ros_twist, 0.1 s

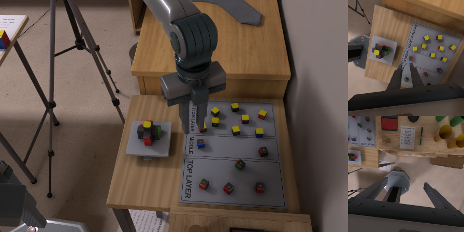R 422 -131 1196, 0 0 -100, 0 -100 0, 128. L 579 292 969, -1 0 -100, 87 50 -1, 26. Base. Camera 648 -197 1603, -14 62 -77, 98 17 -5

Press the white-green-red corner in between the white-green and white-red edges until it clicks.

right_twist: {linear: {x: 0.000, y: 0.000, z: 0.000}, angular: {x: 0.00, y: 0.00, z: 0.00}}
right_gripper: {position: 0.128}
left_twist: {linear: {x: 0.213, y: -0.055, z: -0.113}, angular: {x: -0.03, y: 0.01, z: 0.68}}
left_gripper: {position: 0.026}
cmd_vel: {linear: {x: 0.000, y: 0.000}, angular: {z: 0.00}}
